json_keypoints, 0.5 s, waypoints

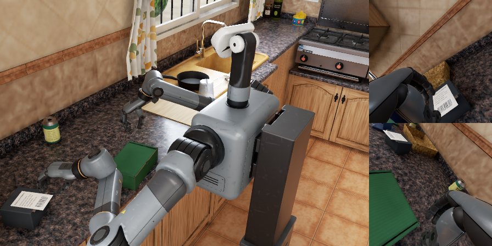R 572 -145 1037, -6 -5 -100, 76 64 -8, 26, tips 17 26 123, 25 68 125, 6 68 125, -14 68 121. L 520 322 1048, 37 16 -91, -83 -39 -41, 31, tips 17 -23 123, 26 -71 125, 6 -70 125, -15 -71 121. Base. Camera -345 917 1866, 46 -73 -50, -84 -55 4
{"right": {"points": [579.2, -139.1, 1156.9, 554.0, -159.8, 1039.2, 589.0, -130.4, 1035.4], "thumb": [16.9, 25.6, 123.2], "index": [25.4, 68.0, 124.9], "middle": [5.6, 68.0, 124.7], "ring": [-14.5, 68.1, 121.2]}, "left": {"points": [475.6, 302.0, 1158.1, 499.0, 311.8, 1038.1, 541.5, 331.5, 1058.9], "thumb": [16.8, -22.6, 123.4], "index": [25.7, -70.6, 124.9], "middle": [5.6, -70.3, 124.8], "ring": [-14.7, -70.9, 120.9]}, "base": [0.0, 0.0, 0.000]}

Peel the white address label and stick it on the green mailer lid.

{"right": {"points": [531.5, -118.9, 1148.4, 509.8, -136.6, 1027.0, 565.2, -99.1, 1030.1], "thumb": [16.9, 14.2, 123.8], "index": [26.5, 79.5, 124.9], "middle": [5.6, 79.5, 124.7], "ring": [-15.5, 79.6, 121.3]}, "left": {"points": [464.8, 295.5, 1137.7, 501.6, 311.6, 1021.8, 541.3, 330.1, 1048.3], "thumb": [16.6, -22.2, 123.7], "index": [25.8, -70.8, 125.0], "middle": [5.6, -69.6, 124.3], "ring": [-15.0, -70.5, 120.9]}}
